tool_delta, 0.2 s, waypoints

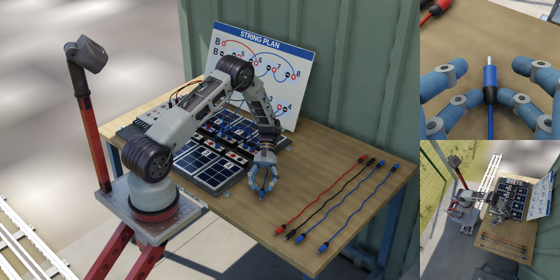R 133 1227 1375, -19 59 -78, -97 0 23, 43, tips 18 -29 147, 18 30 147, -18 14 144, -18 -14 144. Camera 1267, -3 58 81, 100 6 0

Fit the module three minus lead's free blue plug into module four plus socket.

R516508481491484507499t500500500i500500500m500482492r500518492
